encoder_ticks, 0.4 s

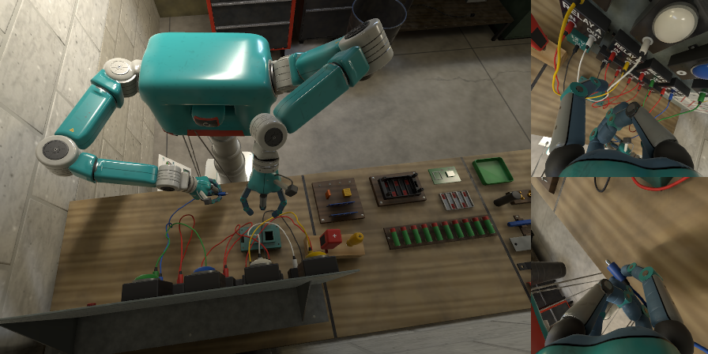R joints 87 41 -91 114 -89 35 -2, 350 26 926, -8 60 -80, -4 -80 -60, 0, tips 0 22 80, 12 0 124, 0 -7 98, -10 0 122. L joints 144 63 -121 113 -80 53 67, 502 187 1191, 60 -5 -80, 80 -7 60, 0, tips 0 -22 80, 30 0 124, 0 8 99, -30 0 123. Torso joints 443. Base. Camera 712 187 1860, -42 1 -91, 0 100 1
3043,2513,1014,3351,1041,2451,2026,0,0,22,80,12,0,124,0,-7,98,-10,0,122,3690,2764,669,3330,1138,2648,2809,0,0,-22,80,30,0,124,0,8,99,-30,0,123,443,0,0,2048

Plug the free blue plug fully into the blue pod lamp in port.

3048,2542,1016,3441,808,2476,2417,0,0,24,85,-1,1,117,0,-16,87,1,0,117,3690,2763,669,3330,1138,2648,2809,0,0,-23,85,30,0,124,0,16,87,-30,0,124,443,0,0,2048
